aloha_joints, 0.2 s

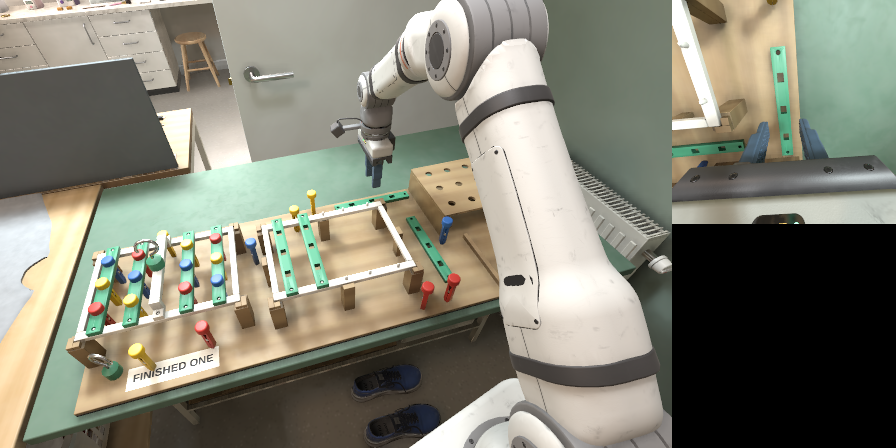R joints 17 48 77 0 55 -92, 679 -186 99, 0 0 -100, 97 -25 0, 38. Torso joints 543. Base. Camera 104 221 632, 63 -33 -70, -49 -87 -3
[0.291, 0.834, 1.349, -0.002, 0.958, -1.608, 0.35, 0.543, 0.000, 0.000, 0.000]

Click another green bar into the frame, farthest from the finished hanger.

[0.292, 0.895, 1.367, -0.001, 0.880, -1.608, 0.35, 0.543, 0.000, 0.000, 0.000]
